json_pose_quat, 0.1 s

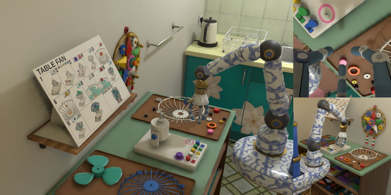R 426 30 121, -5 7 -100, 38 -92 -8, 43, tips 0 -30 147, 25 15 147, -26 15 147. Base. Camera 114 1444 1007, 35 -81 -47, -91 -41 2
{"arm": {"position": [0.426, 0.030, 0.121], "rotation": [0.040, -0.980, -0.196, 0.016], "gripper": 0.043, "thumb": [0.000, -0.030, 0.147], "index": [0.025, 0.015, 0.147], "middle": [-0.026, 0.015, 0.147]}, "base": [0.000, 0.000, 0.000]}

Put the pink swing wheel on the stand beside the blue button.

{"arm": {"position": [0.394, -0.020, 0.100], "rotation": [0.039, -0.979, -0.196, 0.024], "gripper": 0.044, "index": [0.026, 0.015, 0.147]}, "base": [0.000, 0.000, 0.001]}
